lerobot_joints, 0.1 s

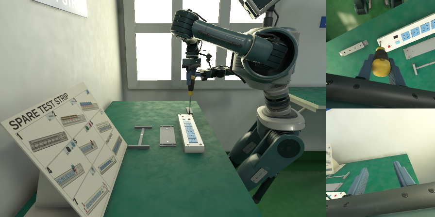R joints -51 55 29 136 -47 3 -77, 397 -294 205, 90 44 -6, 44 -90 -2, 58. L joints 109 13 -99 108 -74 81 -110, 351 -18 207, 1 1 -100, 37 93 1, 32. Torso joints 387. Base. Camera 208 1062 402, 25 -92 -30, -97 -26 0
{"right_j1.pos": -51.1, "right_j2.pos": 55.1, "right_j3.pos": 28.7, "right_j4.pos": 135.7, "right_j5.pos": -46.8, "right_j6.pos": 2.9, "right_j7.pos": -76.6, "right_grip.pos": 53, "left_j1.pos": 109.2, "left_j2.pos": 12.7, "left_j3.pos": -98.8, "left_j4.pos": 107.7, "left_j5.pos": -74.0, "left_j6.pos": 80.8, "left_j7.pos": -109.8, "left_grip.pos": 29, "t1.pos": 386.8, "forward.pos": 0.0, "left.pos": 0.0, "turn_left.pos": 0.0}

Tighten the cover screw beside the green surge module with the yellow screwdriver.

{"right_j1.pos": -51.1, "right_j2.pos": 55.1, "right_j3.pos": 28.8, "right_j4.pos": 135.7, "right_j5.pos": -46.8, "right_j6.pos": 2.9, "right_j7.pos": -76.6, "right_grip.pos": 53, "left_j1.pos": 111.0, "left_j2.pos": 12.0, "left_j3.pos": -100.5, "left_j4.pos": 107.1, "left_j5.pos": -72.2, "left_j6.pos": 79.4, "left_j7.pos": -83.4, "left_grip.pos": 0, "t1.pos": 386.8, "forward.pos": 0.0, "left.pos": 0.0, "turn_left.pos": 0.0}
